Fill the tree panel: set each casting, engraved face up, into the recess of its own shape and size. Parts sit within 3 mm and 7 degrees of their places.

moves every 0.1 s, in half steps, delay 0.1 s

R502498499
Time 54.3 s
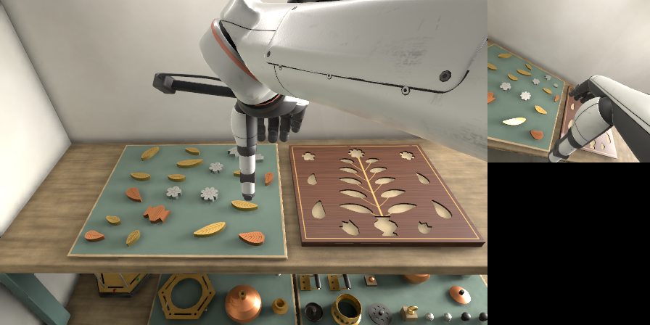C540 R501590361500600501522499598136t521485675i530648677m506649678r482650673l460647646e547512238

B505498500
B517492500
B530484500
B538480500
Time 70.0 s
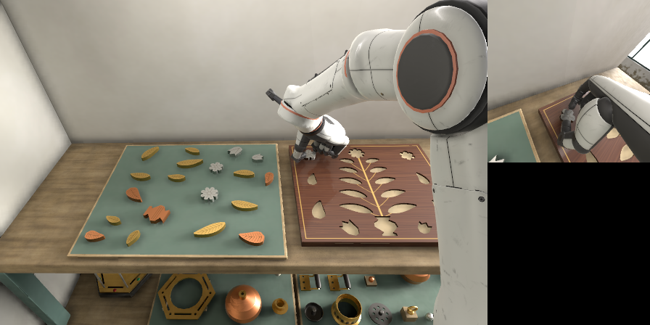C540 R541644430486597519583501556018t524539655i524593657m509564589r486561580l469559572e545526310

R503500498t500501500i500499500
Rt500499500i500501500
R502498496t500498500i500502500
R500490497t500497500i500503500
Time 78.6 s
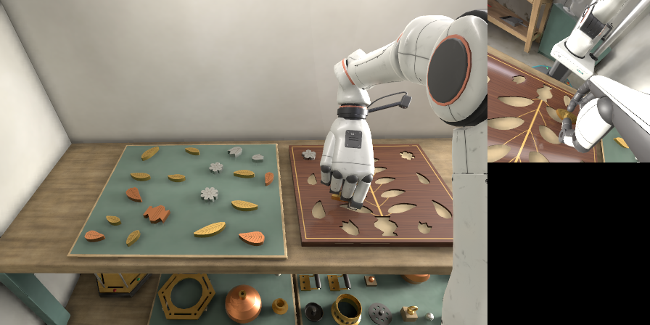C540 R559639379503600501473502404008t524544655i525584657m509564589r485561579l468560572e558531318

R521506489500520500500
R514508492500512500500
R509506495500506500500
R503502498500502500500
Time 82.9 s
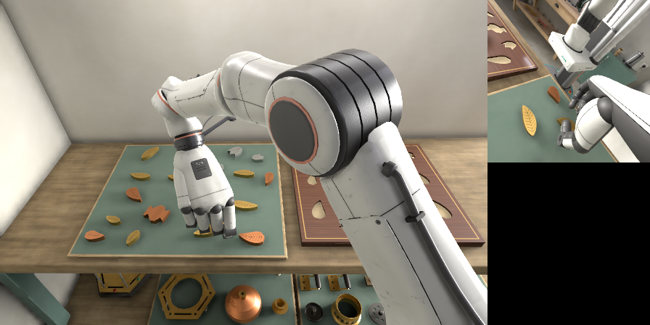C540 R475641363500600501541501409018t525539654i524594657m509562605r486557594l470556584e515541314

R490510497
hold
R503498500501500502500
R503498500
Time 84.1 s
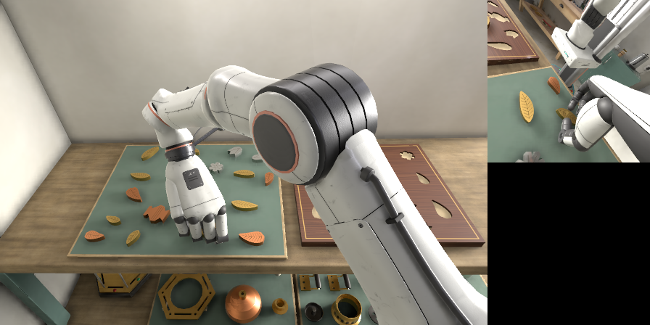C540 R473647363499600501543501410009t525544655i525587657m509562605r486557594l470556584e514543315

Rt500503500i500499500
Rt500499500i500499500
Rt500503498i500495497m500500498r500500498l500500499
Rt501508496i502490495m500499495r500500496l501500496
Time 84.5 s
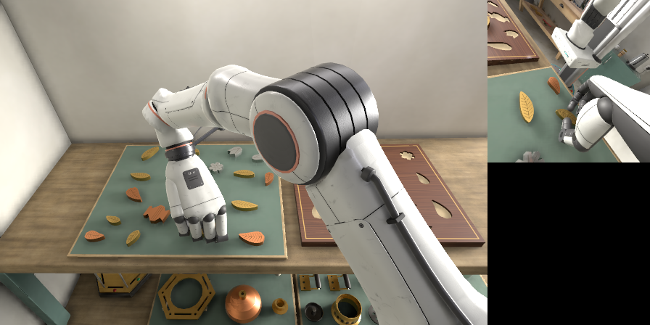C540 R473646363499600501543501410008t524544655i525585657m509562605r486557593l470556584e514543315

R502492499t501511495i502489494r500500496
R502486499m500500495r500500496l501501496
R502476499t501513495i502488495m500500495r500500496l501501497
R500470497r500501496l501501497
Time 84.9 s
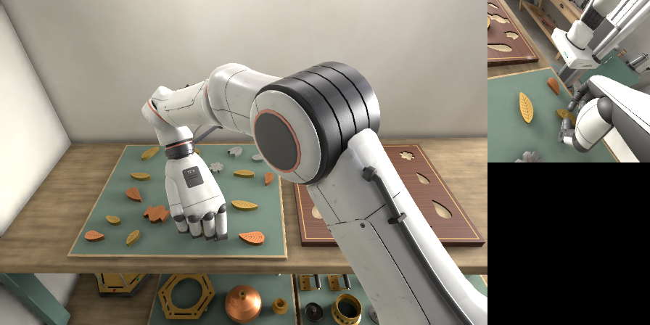C540 R473644364499600501543502410007t525544655i525585657m509561598r486557588l470557579e514542315

R500478497m500500496r500501496l500501497
R502492499i502488494m500500496r500501496l500501497
hold
Rm500501496r499501496l500501497
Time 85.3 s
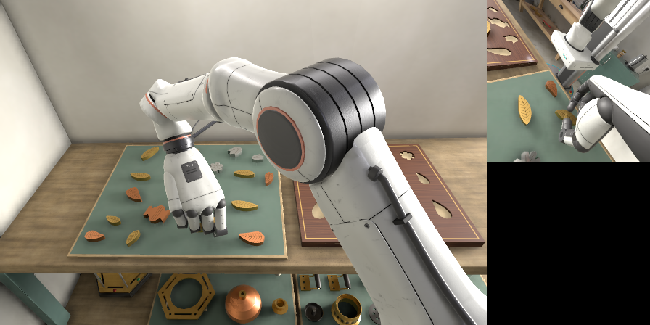C540 R473641364499600501543502410007t524545655i526584657m509561593r486558583l470558575e515541314

R504496502500498500500
R515494519500488500500
R529490541500474500500m500502498r500502499
R548490569500456500500
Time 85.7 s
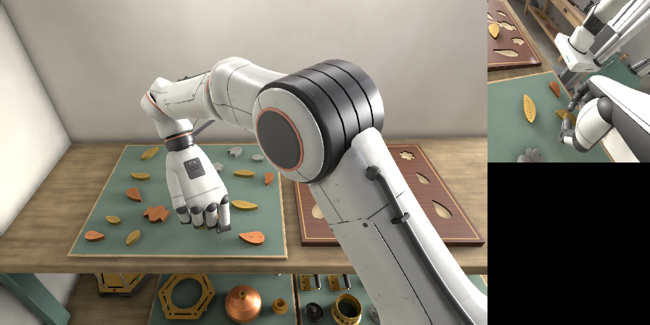C540 R476641368499600501552501415008t524545655i526584657m509563590r486558580l469559573e515542316

R567490590500442500500
R576490595500434500500r499502499
R576490583502436499500
R580490575503434498500
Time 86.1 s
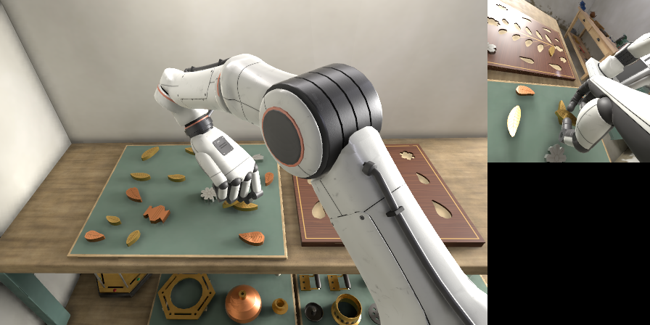C540 R491639387498600499584502447008t524545655i526584657m509564589r485561580l469559573e517544319

R582490568503432498500
R580490557503434498500
R582490548503434498500
R580490535503438498500
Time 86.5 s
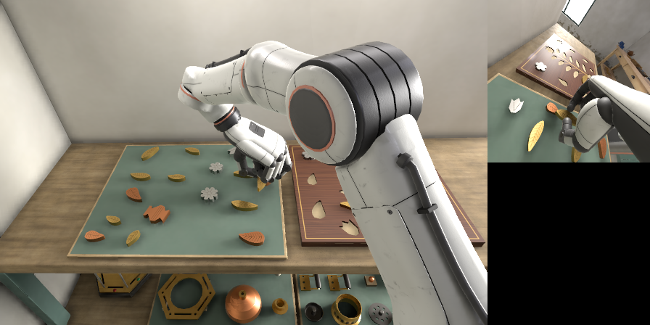C540 R509638400499600498600501494008t524545655i526584657m509564589r485561580l469559573e525535315

R579488527503440498500
R579490520503442498500
R577492511503444500500
R576492504503446500500
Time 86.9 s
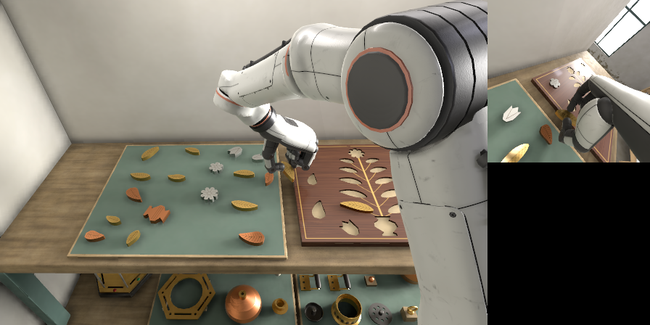C540 R526636405500600498593501538008t524545655i526584657m509564589r485561580l469559573e536525305

R576492497504446499500
R577492491504446499500
R575494485503448500500
R577494479503448500500
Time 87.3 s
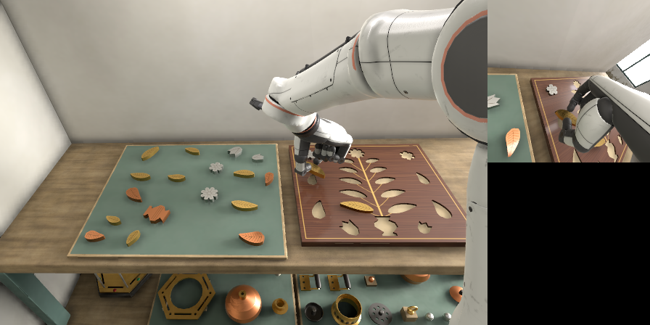C540 R543636405501600499570500572008t524545655i526584657m509564589r485561580l469559573e547517293

R575496473503450500500
R574496468501452502500
R570496466501454502500
R560496469501462502500
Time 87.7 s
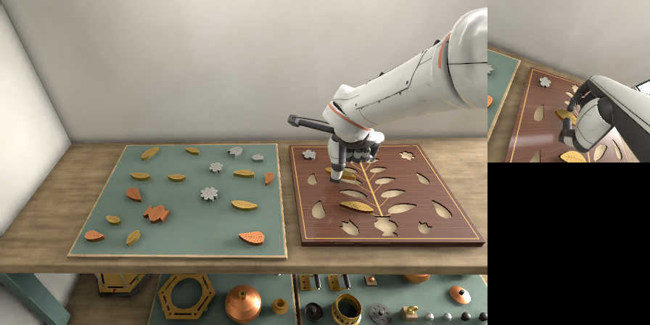C540 R559636399501600500539500592008t524545655i526584657m509564589r485561580l469559573e555513281

R545496476503472500500
R534496482501480502500
R528498484501486502500
R520498487500488500500
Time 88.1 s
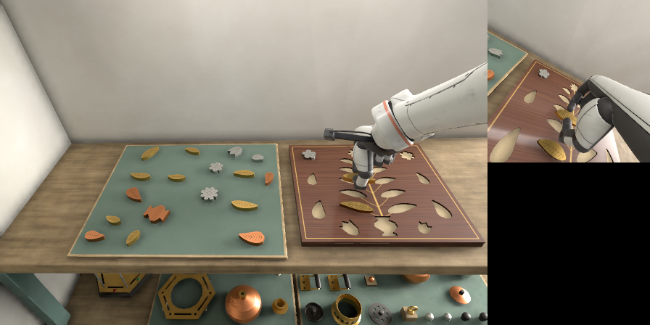C540 R567635395500600501523499597008t524545655i526584657m509564589r485561580l469559573e557512276

R517500487500488500500
R517500489500490500500
R517502489500492500500
R514502489500490500500
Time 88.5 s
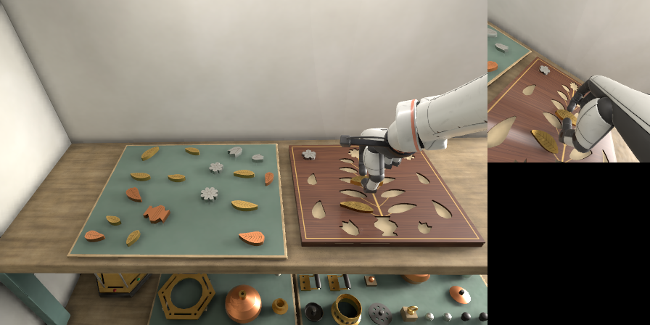C540 R570636392500600501515499599008t524545655i526584657m509564589r485561580l469559573e558512275

R514502489500490500500
R517502487500490500500
R521502484500488500500
R522502483501486502500
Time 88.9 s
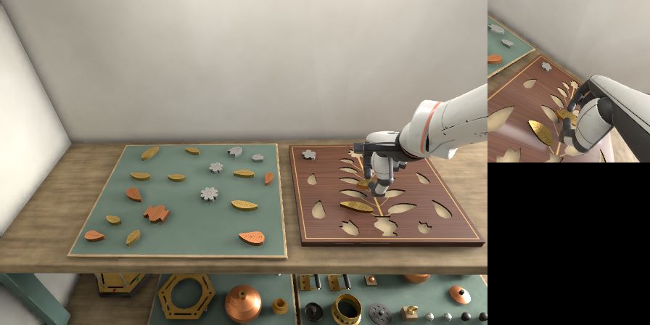C540 R574637390501600501507499600008t524545655i526584657m509564589r485561580l469559573e558512274

R525504483501484502500
R530504480500480500500
R535504473500478500500
R538504471501478502500
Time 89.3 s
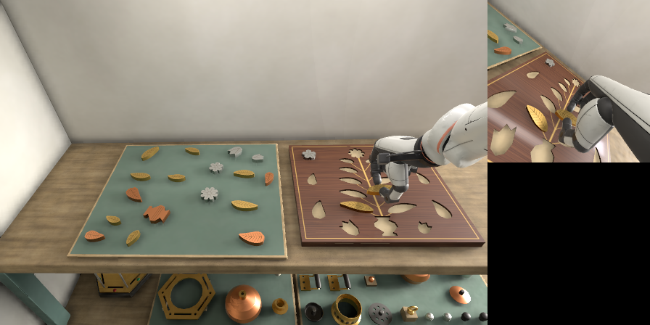C540 R580638385500600502493498600008t524545655i526584657m509564589r485561580l469559573e560512274

R538506471501478502500
R534506472500478500500
R529506475500482500500
R519508483500488500500
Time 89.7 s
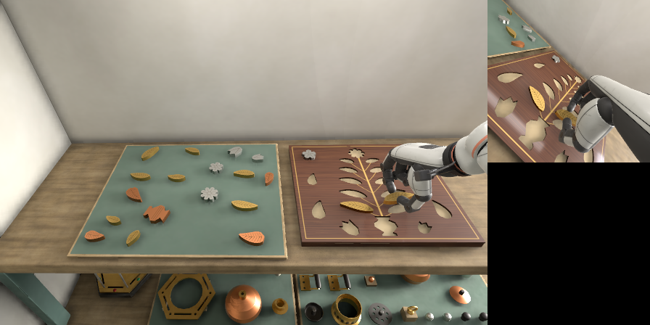C540 R588640379499600503478497597008t524545655i526584657m509564589r485561580l469559573e562513275

R511508489499492498500
R505504494
Rt503513494
hold
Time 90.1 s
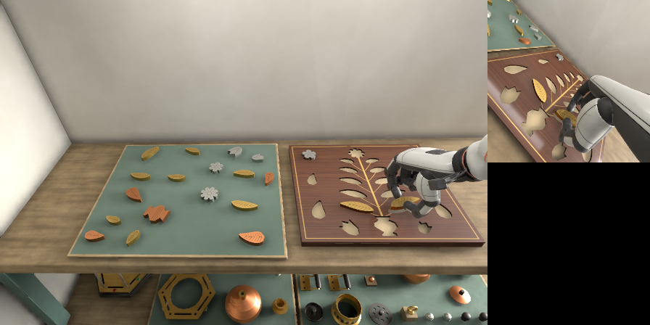C540 R589641378500600502474498597008t525545655i526584657m509564589r485561580l469559573e563513276

hold
hold
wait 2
R499500498
hold
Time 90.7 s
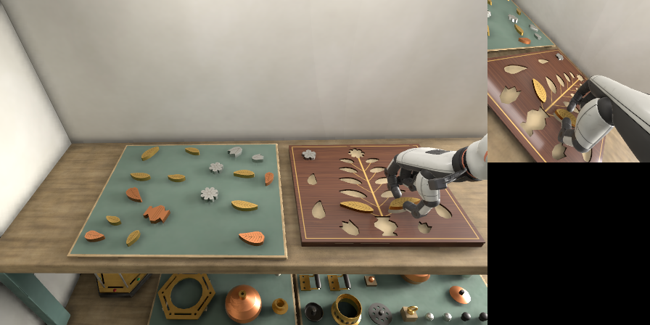C540 R589641378500600502474498597008t526544655i526584657m509564589r485561580l469559573e563513276

hold
hold
R501502502498494504500
R501506502498488507500
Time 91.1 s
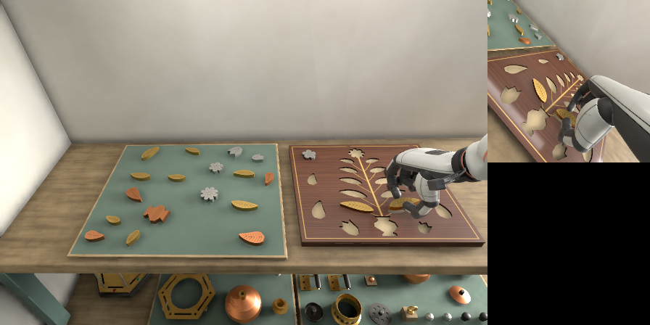C540 R589641378499600502473498596008t526544655i526584657m509564589r485561580l469559573e564513277

R503508500
R502506499498496501500
R499508498
R499508498
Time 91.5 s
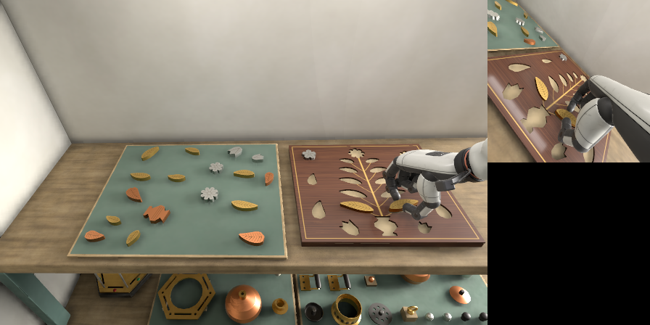C540 R589644378497600500468499595008t526544655i526584657m509564589r485561580l469559573e566514280

R499506498
hold
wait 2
Rt500513494
hold
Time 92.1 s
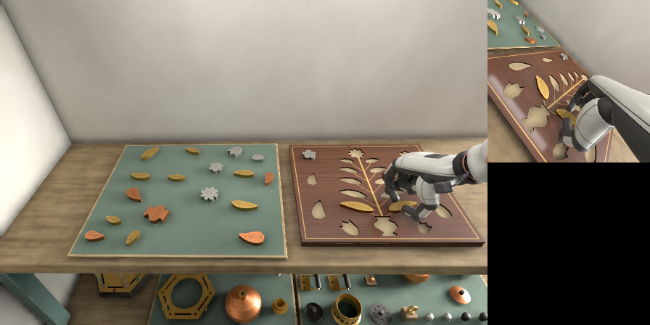C540 R589645378497600500468499595008t526544655i526584657m509564589r485561580l469559573e567514281

hold
R502502499t501507497i501494497
Rt501500500i500499500
Rt501499500i500501500
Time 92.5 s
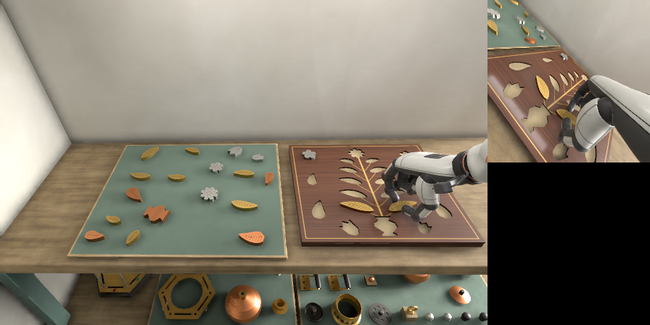C540 R589645378497600500468499595008t525544655i526584657m509564589r485561580l469559573e567514281

R499500498t500498500i500502500
R499492498t500497500i500503500
R497482500t499496500i499506500m500499503r500499502l500499502
R486478508i499506500m500499508r500500505l501498505
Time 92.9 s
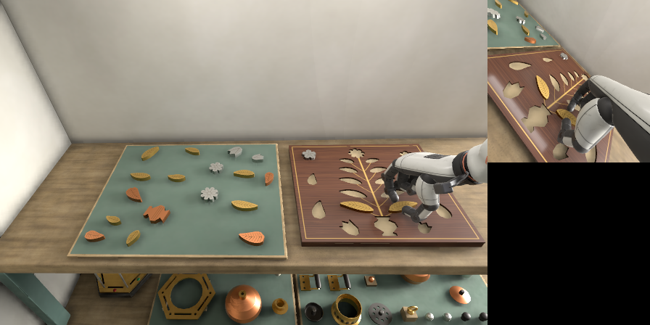C540 R589644378497600500468499595012t526542655i526587657m509564589r485561580l469559573e566514280

R469482519500502500500t499499500m500499508r500498505l500498504
R436486539i499502499m500500509r500497509l501498507
R404488556500502500500m499499508r500498507l501499506
R389490563t500501500m499499507r500499507l501499506
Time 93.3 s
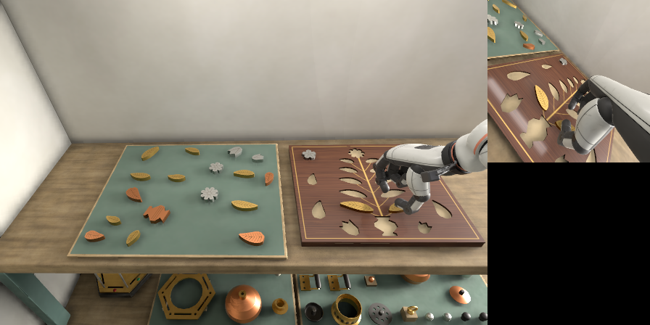C540 R579640385497600500469499595016t525540655i524592657m509563599r486558588l469556580e563514281

R387490559502504499500m500500503r500500503
R383488557m500500502r500500502
R381488556503504500500r500500501
R387490549503506500500
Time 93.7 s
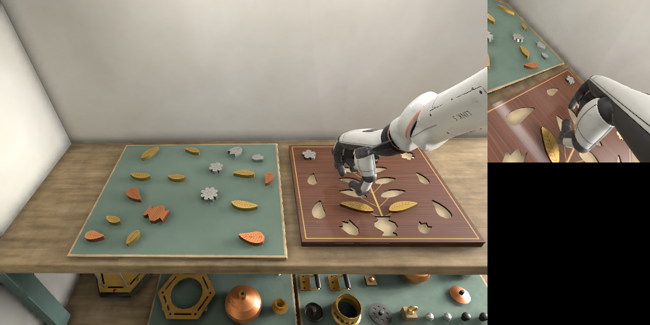C540 R554639398498600499472500596015t525541655i524593656m509562604r486557593l469555584e558515286

R384490546503506500500
R400492537503506500500
R414492529502506503500
R424494523502504503500
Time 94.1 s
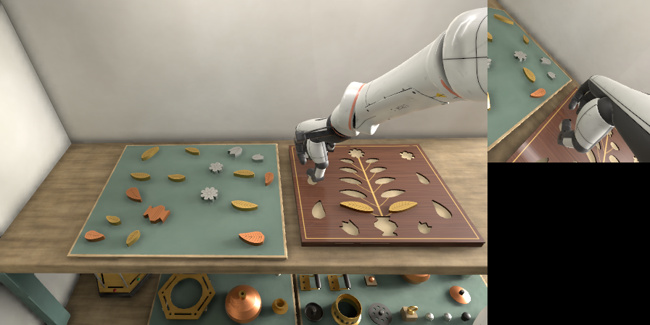C540 R531638408498600499476500597015t525541655i524593656m509562605r486557593l469555584e552517292

R430494521503504500500
R437496516503506500500
R434496513501506502500
R431500512500506500500
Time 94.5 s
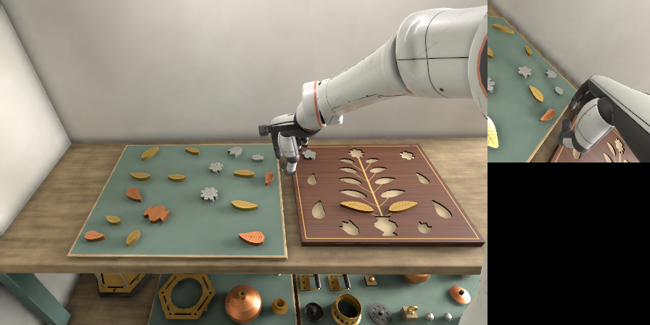C540 R516637412498600500480499598015t525541655i524593656m509562605r486557594l469555584e547518296

R424500513502506499500
R413502511503508500500
R400502508501510502500
R386502507500512500500
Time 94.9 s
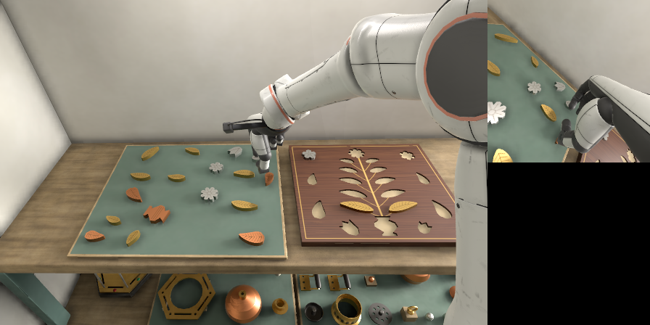C540 R497638415498600500485500599015t525541655i524593656m509562605r486557594l469555584e539522301

R378504503502514499500
R371504493502514499500
R376506487502516499500
R385506482503516500500
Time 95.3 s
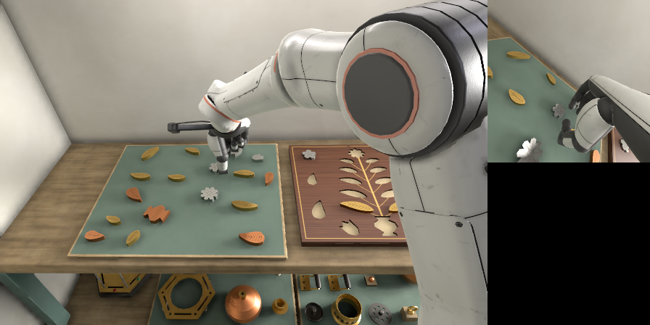C540 R470639416499600500496500600015t525541655i524593656m509562605r486557594l469555584e525529306

R400508478501514502500
R416506476501512502500
R436508479500510500500
R457510483500506500500
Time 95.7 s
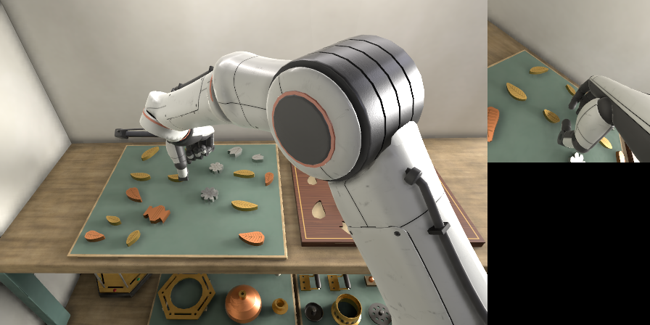C540 R449641412499600500507500600015t525541655i524593656m509562605r486557594l469555584e515536307

R470510488500504500500
R488506494
hold
hold
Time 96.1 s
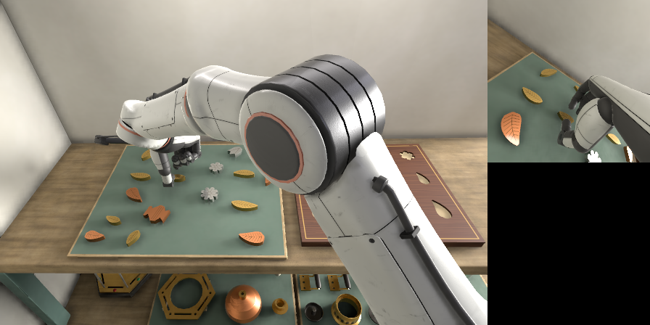C540 R444643410500600500510500600015t525541655i524593656m509562605r486557594l469555584e512538308

hold
hold
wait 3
R503496498
hold
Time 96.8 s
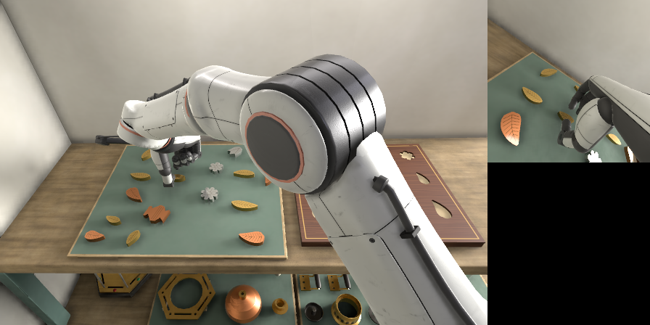C540 R444643410500600500509500600015t525541655i524593656m509562605r486557594l469555584e512538308

hold
hold
R500510497501498502500t499503500i500497500
R500518497500498503500t500505499i501495500
R500514497
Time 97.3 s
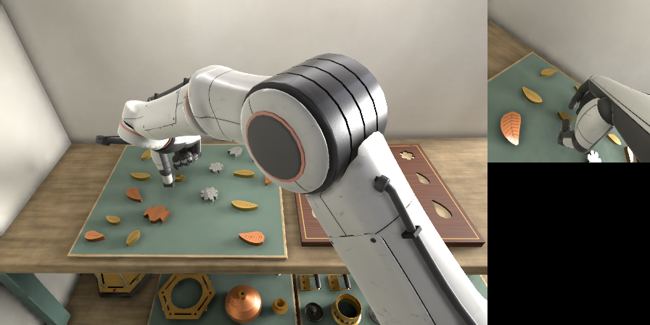C540 R444645410499600500508500600013t524542655i524592657m509562605r486557594l469555584e512538308

Rt500503500i501495500
Ri500495500
Rt500502500i500495500
R502498499t500503500i500495500
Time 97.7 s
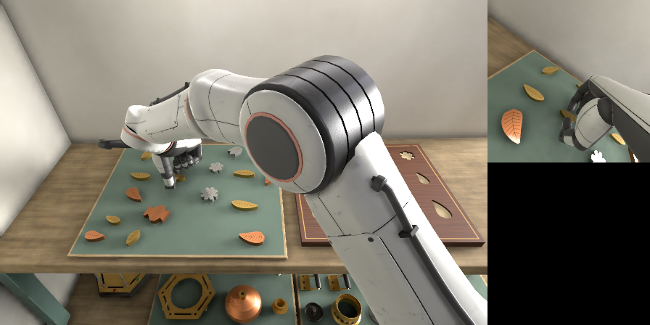C540 R444646409498600500509500600006t525546655i525586657m509562605r486557594l469555584e512538308

Rt500503500i501495500
Rt500504500i501495500
Rt500501499i500498499
Rt501505497i501495496m500500497r500500497l501501498
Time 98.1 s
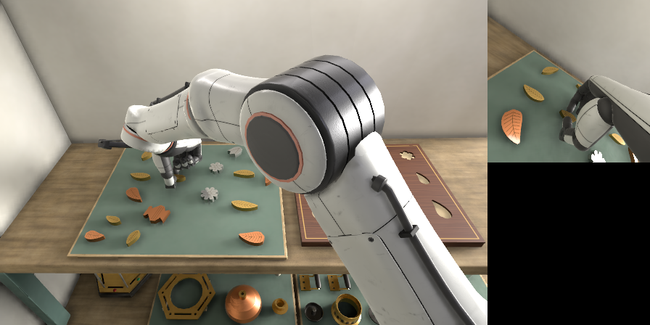C540 R444646410498600500509500600003t524548656i526583658m509562605r486557594l469555584e512538308

R502498499t501508495i501491494m500500495r500500496l501501496
R502492499t501509496r500500496
R502484499t501511495i502490495m500500495r500500496l501501496
R502474499m500500496r500501496l501501497
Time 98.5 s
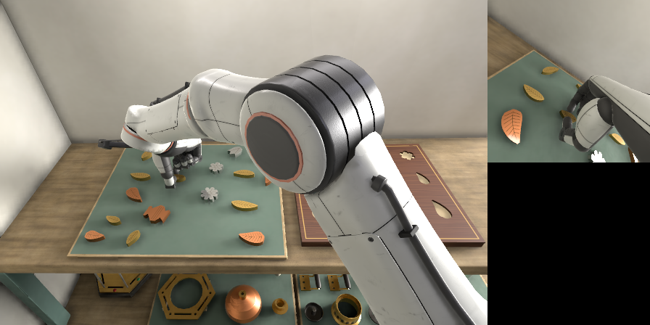C540 R444645410498600500509500600003t525547655i525582657m509562600r486557589l470556580e512538308

R502470499m500500496r500501496l501501497
R502478499m500500496r500501496l500501497
Rm500500496r500501496l500501497
Rm500500496r500501496l500501497
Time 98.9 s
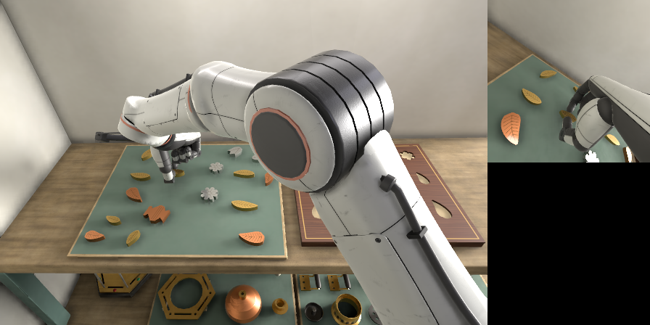C540 R444641410498600500509500600003t524547655i526582657m509562594r486558584l470558576e513536307

Rm500501496r500501496l500501497
R502496496500502500500
R509492485500512500500m500502498r499502498
R518488474500524500500
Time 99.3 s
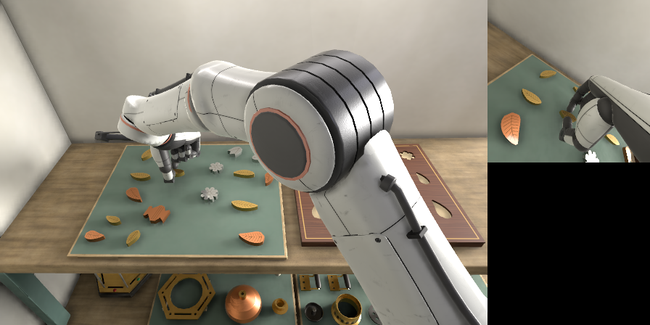C540 R444641409498600500510500599004t524547655i526582657m509563590r486559580l469559573e513536306

R528490461500538500500
R533494452498548501500
R531496451497546500500
R527498459497540500500
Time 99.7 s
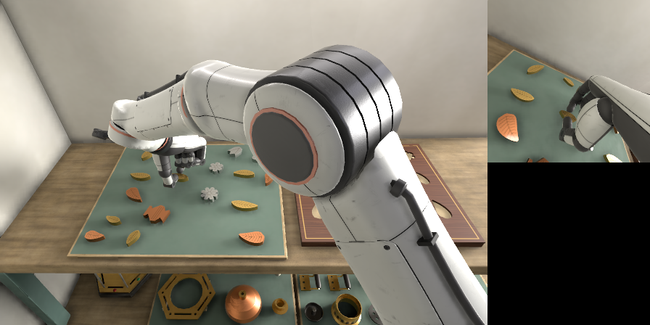C540 R450639401497600500539501592005t524547655i526582657m509564589r485561580l469559573e513534302

R523504467497532500500
R519506475499524498500
R514508482499516498500
R509510488499510498500
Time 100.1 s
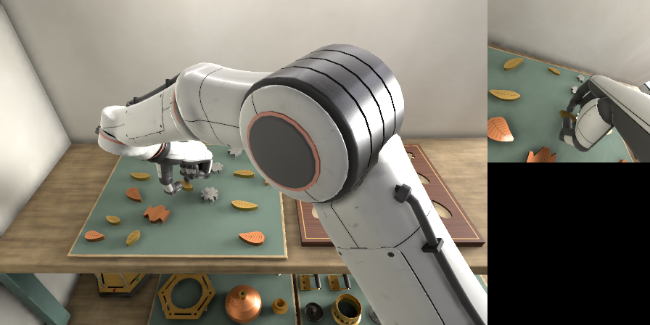C540 R454640394496600500558502581005t524547655i526582657m509564589r485561580l469559573e512534301

R505508494
hold
hold
hold
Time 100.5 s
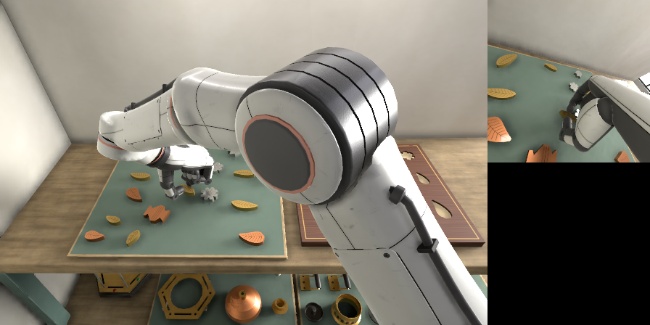C540 R454642393497600500560503580005t524547655i526582657m509564589r485561580l469559573e511534302

hold
R502506499497500500500
R502516499
R502516499
R500510497t502511495i501491496
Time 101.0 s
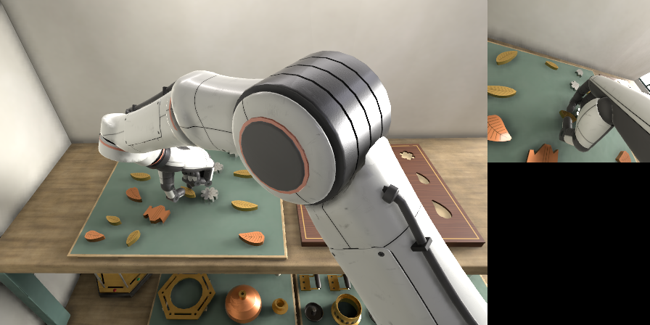C540 R454645393497600498560503580005t524547655i526582657m509564589r485561580l469559573e510535303

R500504497501500502500
R502502499
hold
hold
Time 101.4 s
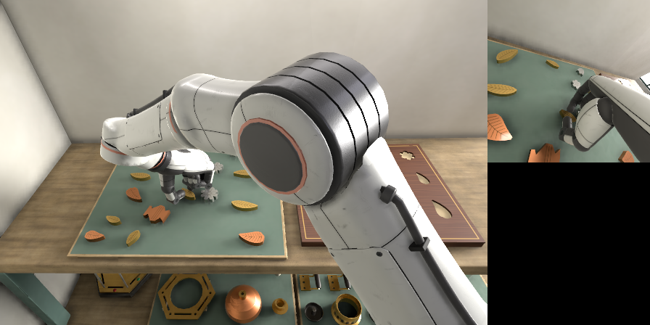C540 R454646393496600499560503580004t525548655i526583657m509564589r485561580l469559573e510535303

hold
R502500499t501505498i501495498
Rt499500500i500499500
Rt500499500i500501500
R502498499t500498500i500502500
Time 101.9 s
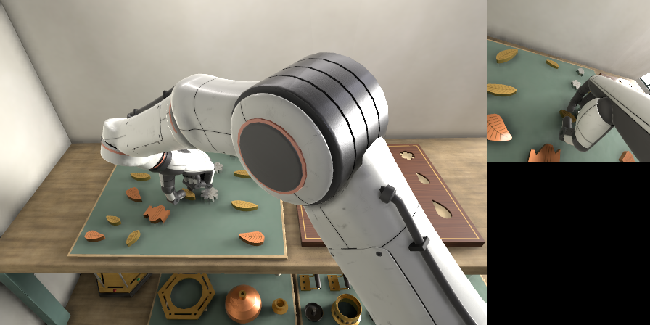C540 R454646393496600499560503580005t525547655i526583657m509564589r485561580l469559573e510535303

R502490499t500497500i499503500
R500482500500498500500t500495500i499507500m500499504r500499502l500499502
R495482509500492500500t500494500i499508500m500498509r501496505l500500504
R484490522500480500500t499497499i499506499m500497511r500498508l500499505
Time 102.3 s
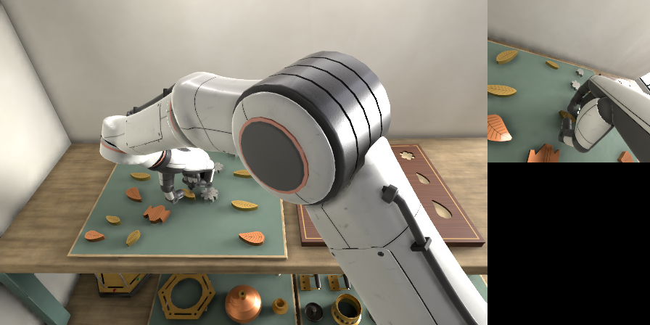C540 R454644394496600498559503580011t525543655i525588657m509563592r486560581l469559574e511535302

R470496543500460500500m500499510r500499505l501497508
R458496563500442500500m500500507r500500503
R456496567500434500500m500500503r500500503l501498504
R458494563501430502500t500500501m500501502l501500502
